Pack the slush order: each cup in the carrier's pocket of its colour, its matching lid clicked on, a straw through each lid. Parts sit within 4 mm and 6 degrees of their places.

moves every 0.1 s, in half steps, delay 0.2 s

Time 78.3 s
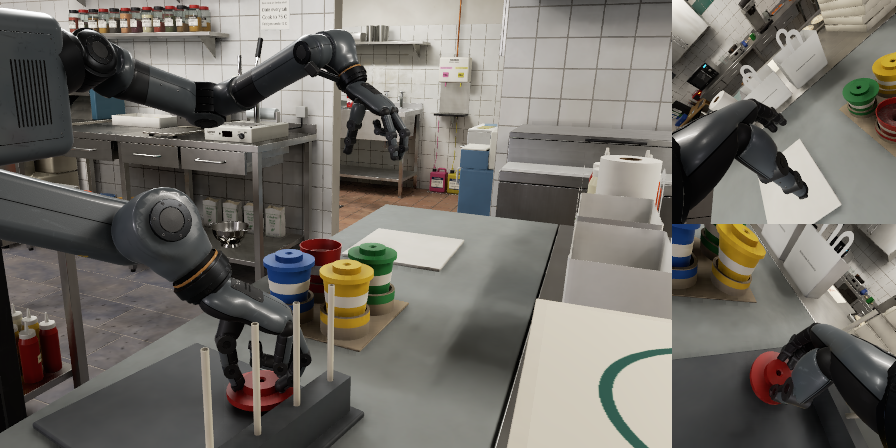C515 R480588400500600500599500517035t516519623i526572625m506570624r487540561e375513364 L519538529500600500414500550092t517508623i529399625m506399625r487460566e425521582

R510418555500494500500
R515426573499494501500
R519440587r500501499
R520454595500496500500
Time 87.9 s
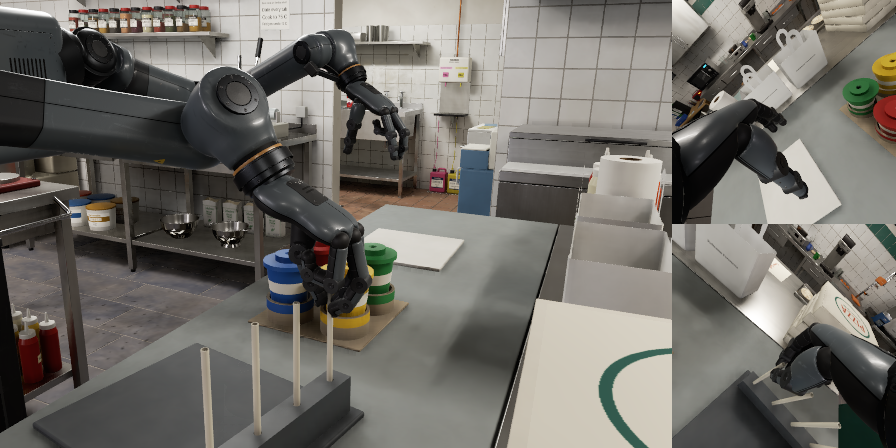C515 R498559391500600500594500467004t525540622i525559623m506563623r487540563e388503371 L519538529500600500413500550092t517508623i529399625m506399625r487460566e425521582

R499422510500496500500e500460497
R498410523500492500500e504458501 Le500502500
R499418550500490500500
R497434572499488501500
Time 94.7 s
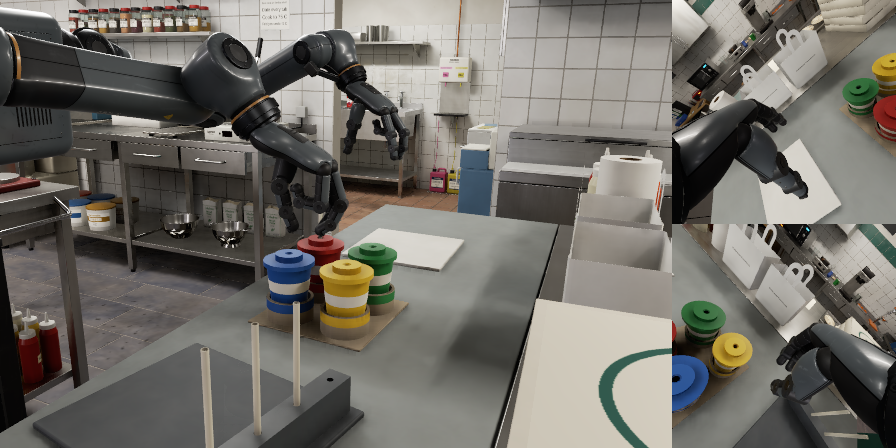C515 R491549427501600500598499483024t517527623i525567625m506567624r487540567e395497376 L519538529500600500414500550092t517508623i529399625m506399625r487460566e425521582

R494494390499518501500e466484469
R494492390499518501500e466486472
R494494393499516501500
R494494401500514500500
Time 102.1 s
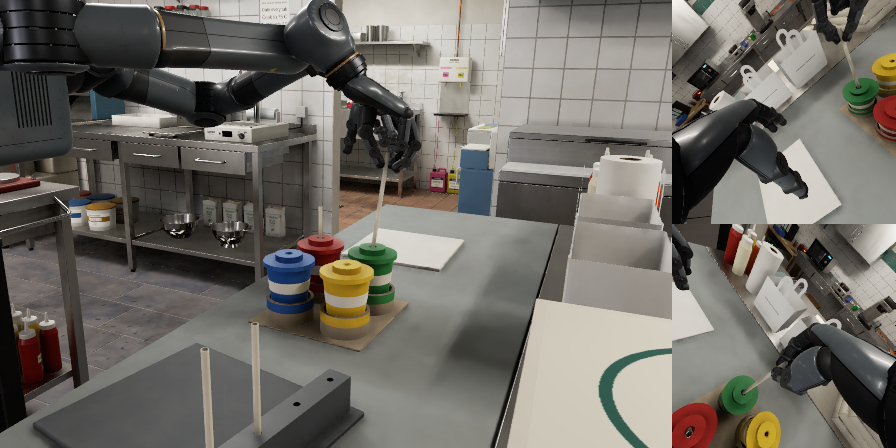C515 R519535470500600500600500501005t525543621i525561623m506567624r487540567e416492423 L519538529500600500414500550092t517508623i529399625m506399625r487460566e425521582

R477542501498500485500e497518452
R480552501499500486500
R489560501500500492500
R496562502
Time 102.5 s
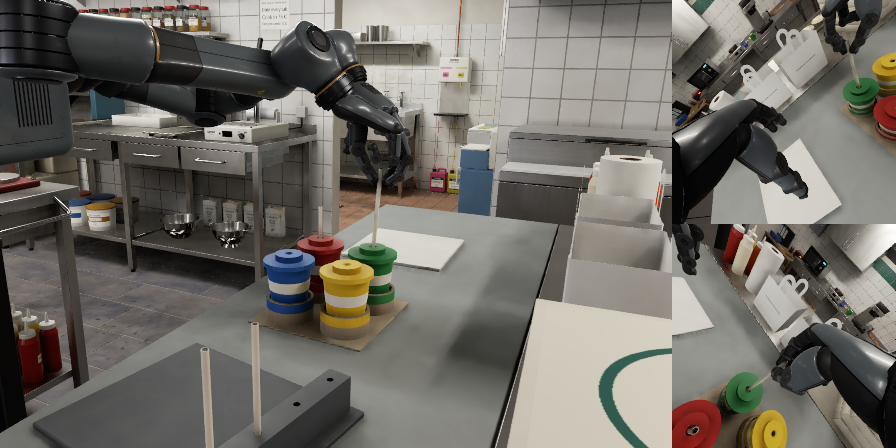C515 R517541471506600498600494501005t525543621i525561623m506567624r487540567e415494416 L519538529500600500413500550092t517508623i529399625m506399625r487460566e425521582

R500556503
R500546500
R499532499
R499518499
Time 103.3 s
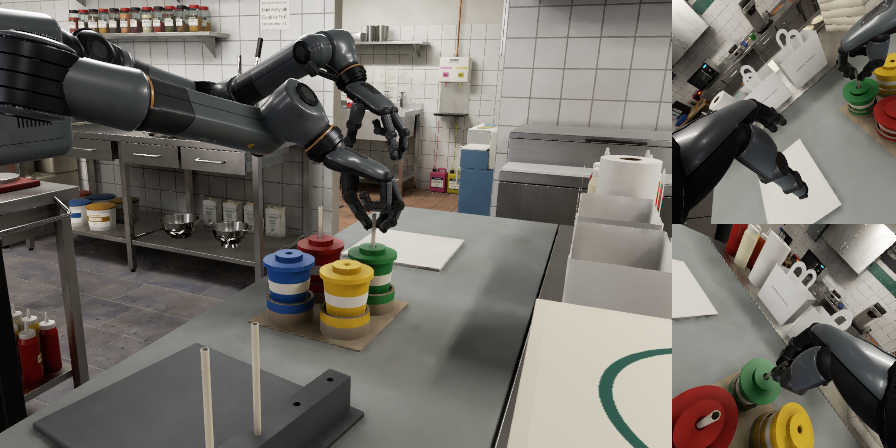C515 R515560471512599498599489501005t525543621i525561623m506567624r487540567e414504414 L519538529500600500414500550092t517508623i529399625m506399625r487460566e425521582

R500500500t500502499i500497499
Rt500499500i500499500
R500498500i500501500m500501500
Rt500499500i500502500m500502500
Rt500498500i500503500m500503500
R501496499
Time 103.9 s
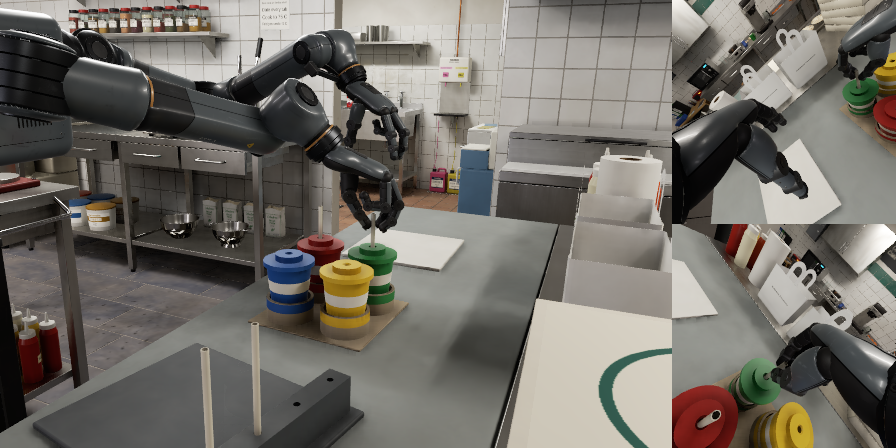C515 R515560471511599498599489501007t525541622i525562623m506567624r487540567e414504414 L519538529500600500413500550092t517508623i529399625m506399625r487460566e425521582

R500482500t499496500i500502500m500501500e503484500
R498470496t496491501i500502501m500498500
R493464483500502500500t494490502m500497500
R487466464500504503500t494491502
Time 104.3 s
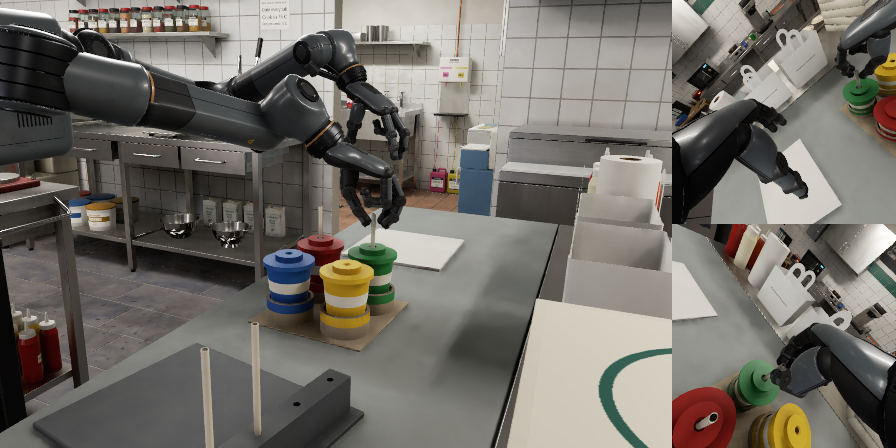C515 R515558471511599498599489501012t525539622i525565623m506570624r487540567e414503414 L519538529500600500413500550092t517508623i529399625m506399625r487460566e425521582

R478476435500508503500t496494501
R471488410500512503500e477486423
R467494398503514503500t499498500e467490417
R467494398503516503500t499499500e466490424
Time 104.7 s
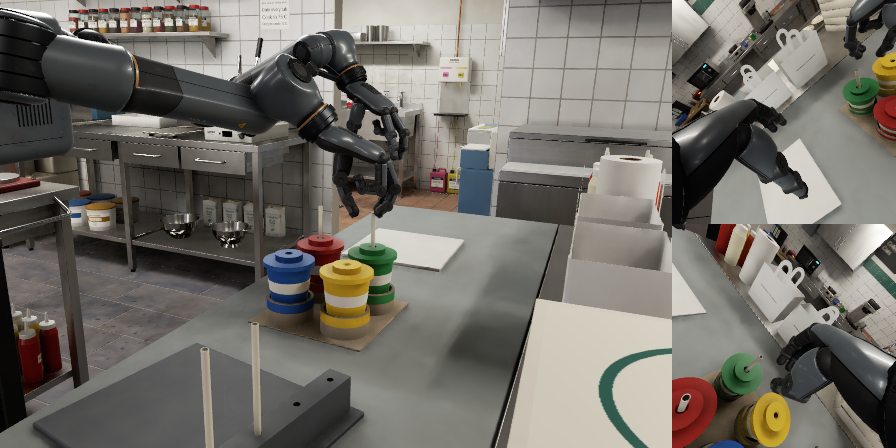C515 R511551460510599497599490496022t518528624i525567624m506567624r487540567e412499406 L519538529500600500413500550092t517508623i529399625m506399625r487460566e425521582

R466494400502516504500
R465496401500514506500
R467492398502514504500
R466496397502516504500e453490442
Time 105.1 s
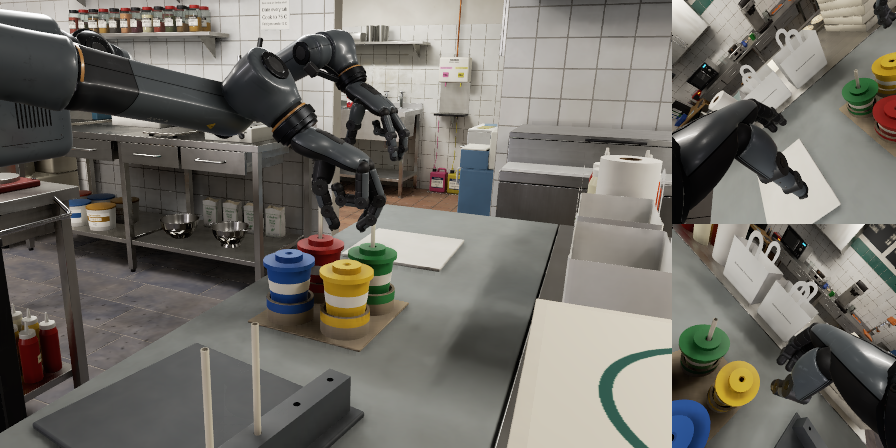C515 R504550438508600498598492485024t517527624i525567624m506567624r487540567e405497389 L519538529500600500414500550092t517508623i529399625m506399625r487460566e425521582

R466494397500516503500e453484447
R466494397500516503500
R466494400502514504500
R467494401502514504500
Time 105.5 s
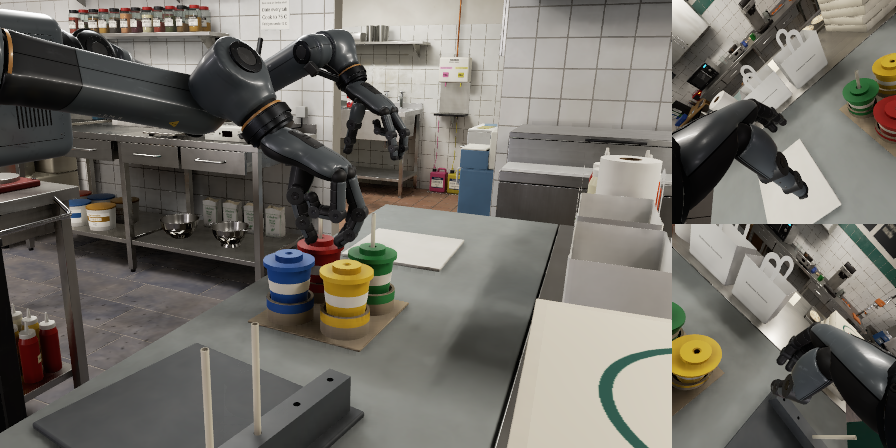C515 R498549419506600498597494475024t517527624i525567624m506567624r487540567e394495375 L519538529500600500413500550092t517508623i529399625m506399625r487460566e425521582

R467494398502516504500e450486463
R467494398502516504500e451486467
R464494399502514504500e453486472 Le500504500
R466494403500514503500e456486477
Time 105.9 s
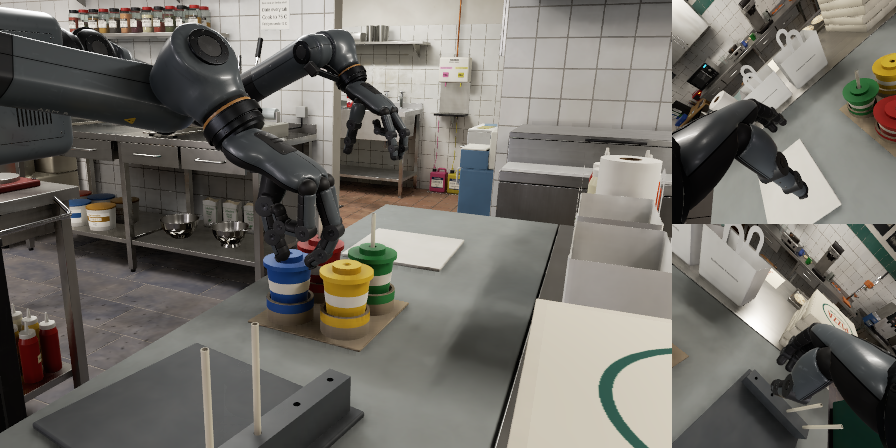C515 R491548397504600499593496464024t517527624i525567624m506567624r487540567e383493366 L519538529500600500414500550092t517508623i529399625m506399625r487460566e425521582

R471494412500514503500
R477494423500512503500
R483498444500508503500
R488498465
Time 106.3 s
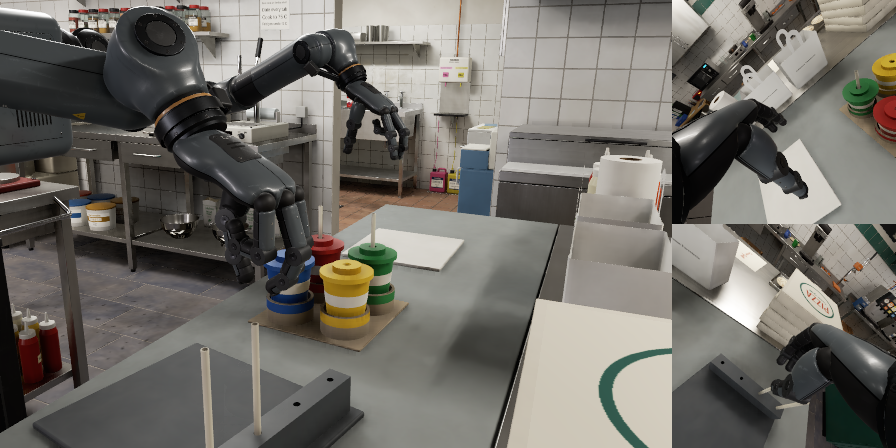C515 R483546374501600500588499453024t517527624i525567624m506567624r487540567e373491361 L519538529500600500414500550092t517508623i529399625m506399625r487460566e425521582

R493498483500502500500
hold
hold
hold
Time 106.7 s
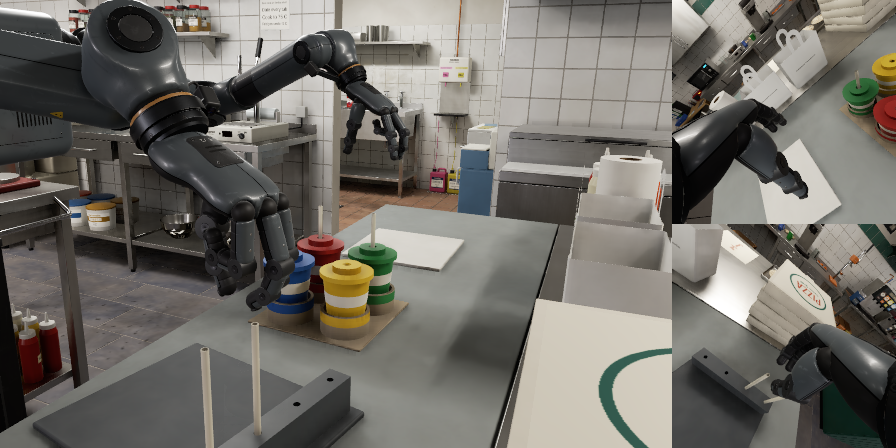C515 R481546367500600500587500451024t517527624i525567624m506567624r487540567e370490359 L519538529500600500414500550092t517508623i529399625m506399625r487460566e425521582

R501516499
R500532497
R499548499
R499554499
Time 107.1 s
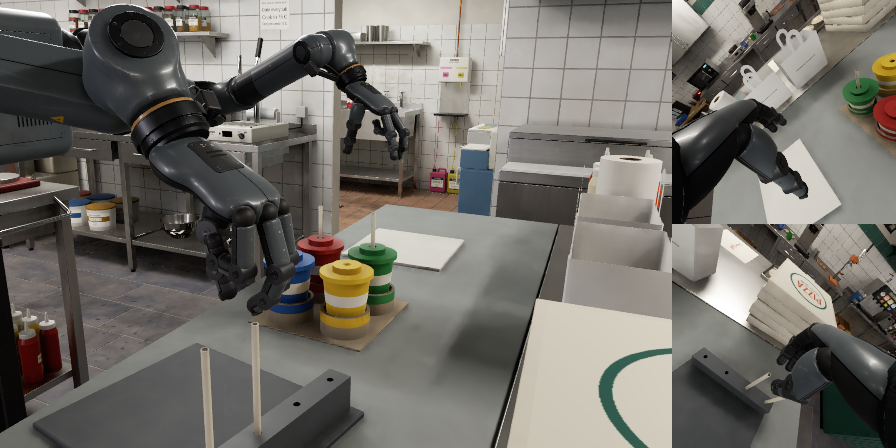C515 R481548367500600500587500451024t517527624i525567624m506567624r487540567e370491360 L519538529500600500413500550092t517508623i529399625m506399625r487460566e425521582

R500544500
R499532501
R500514500
Re503496500
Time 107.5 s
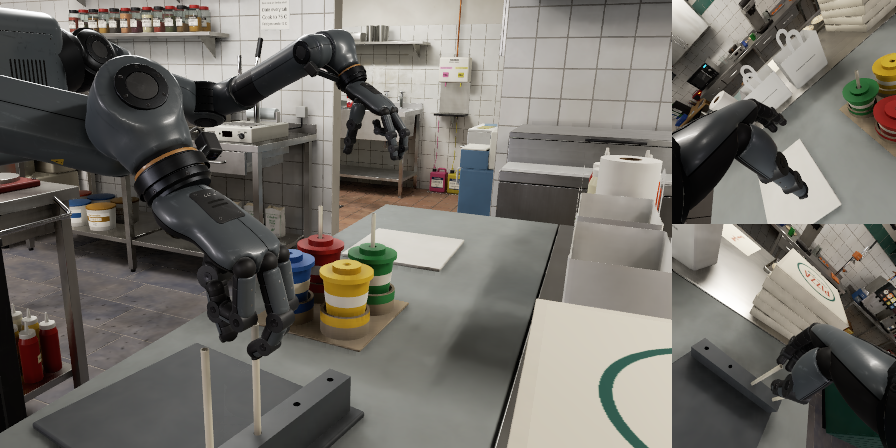C515 R481558367500600500587500451024t517527624i525567624m506567624r487540567e371495360 L519538529500600500413500550092t517508623i529399625m506399625r487460566e425521582

hold
hold
Rt504503501i500498500
Rt505505500i500496499
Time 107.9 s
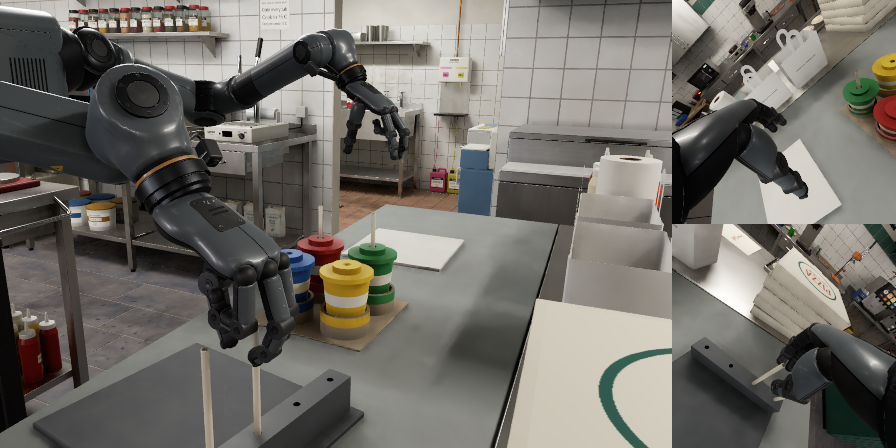C515 R481559367500600500587500451024t517527624i525567624m506567624r487540567e371495360 L519538529500600500413500550092t517508623i529399625m506399625r487460566e425521582

Rt505506499i500496499
Rt504508499i500496499
Ri500496499
Rt502506499i500496499
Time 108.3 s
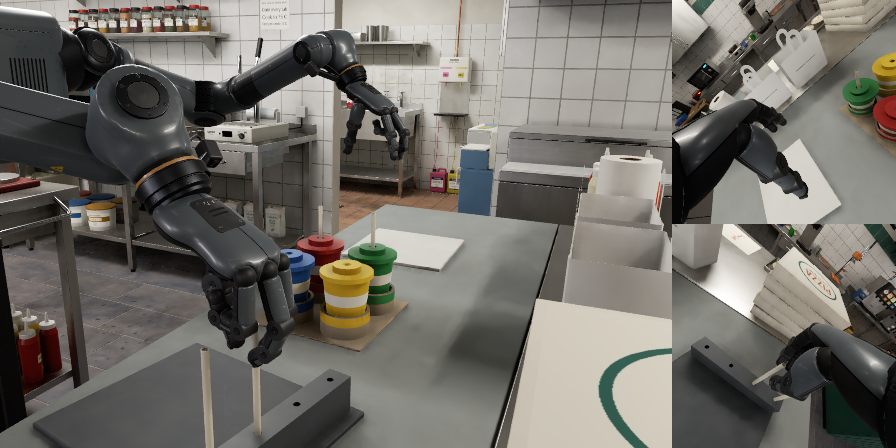C515 R481559367500600500587500451018t521531624i525563623m506567624r487540567e371495360 L519538529500600500414500550092t517508623i529399625m506399625r487460566e425521582

Rt502507498i500496498
Rt501507498i500496498
Rt501506498i500496498
Rt501506498
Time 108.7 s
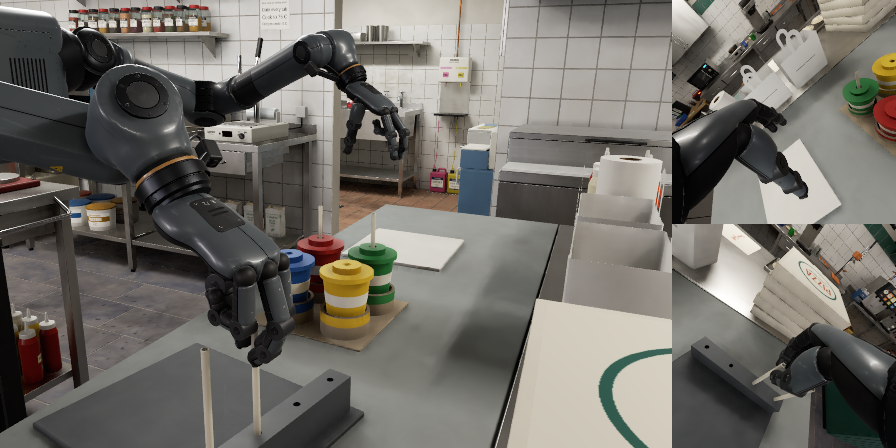C515 R481559367500600500587500451008t525539622i525559622m506567624r487540567e371495360 L519538529500600500414500550092t517508623i529399625m506399625r487460566e425521582

Rt501506498
hold
R500498500t500506498
R500484500
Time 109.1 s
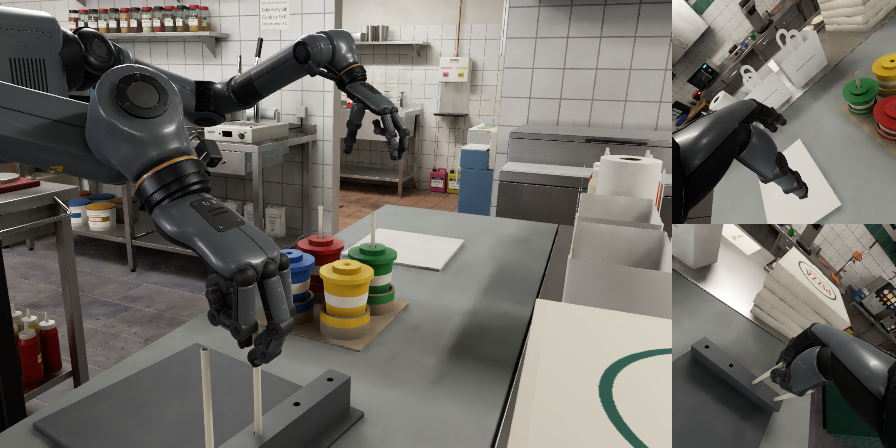C515 R481559367500600500587500451006t525540622i525559622m506567624r487540567e371495360 L519538529500600500414500550092t517508623i529399625m506399625r487460566e425521582

R500468500
R499448501
R499434507
R500428533500494500500
